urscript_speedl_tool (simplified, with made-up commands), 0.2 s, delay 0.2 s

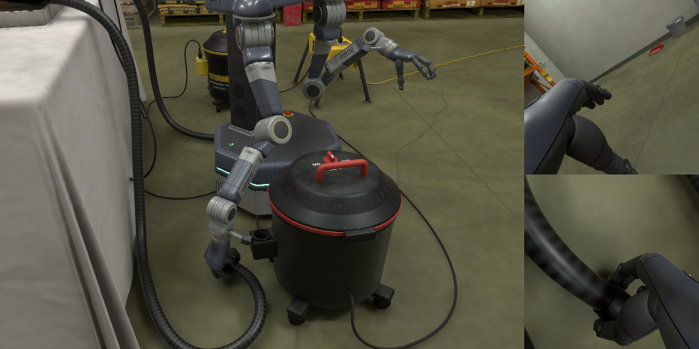R -108 961 1003, 34 82 45, -58 56 -59, 37, tips 16 16 124, 24 68 125, 6 69 125, -10 40 64, -22 39 59. L 530 517 1450, 33 83 -45, -54 56 63, 96, tips 15 12 123, 21 -106 124, 4 -106 125, -13 -107 122, -28 -104 102. Camera 1015, -1 52 85, 100 1 0

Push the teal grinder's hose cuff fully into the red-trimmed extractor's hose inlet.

right: speedl(in_tool([0.000, 0.000, 0.000, 0.00, 0.00, 0.00]), a=5)
right: rq_move(205)
right: set_thumb([0.008, 0.079, -0.015])
right: set_index([-0.004, -0.022, -0.008])
right: set_middle([0.000, -0.041, -0.009])
right: set_ring([-0.001, 0.003, -0.010])
right: set_little([0.004, 0.000, -0.005])
left: speedl(in_tool([0.000, 0.000, 0.000, 0.00, 0.00, 0.00]), a=5)
left: rq_move(0)
left: set_thumb([0.000, 0.000, 0.000])
left: set_index([0.000, 0.000, 0.000])
left: set_middle([0.000, 0.000, 0.000])
left: set_ring([0.000, 0.000, 0.000])
left: set_little([0.000, 0.000, 0.000])
